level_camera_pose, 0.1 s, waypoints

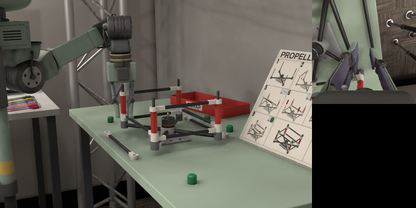R -105 288 1268, 0 100 1, -98 1 -17, 24. Base. Camera 389, -1 21 98, 100 3 0
R474572567500600501402501483024 B500500500

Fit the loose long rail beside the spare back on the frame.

R470585561501600500408501462024
